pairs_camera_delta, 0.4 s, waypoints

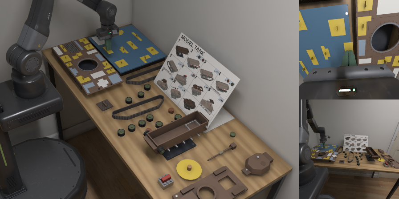R -220 -277 2041, -5 74 68, -84 34 -43, 1. Base. Camera 2102, 5 -73 -68

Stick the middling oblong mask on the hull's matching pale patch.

position x=-44 y=+21 z=-14 rotation rx=+0.2 ry=-0.6 rz=-0.1 grip=-1 | base forward=+0 left=+0 turn_left=+0.0
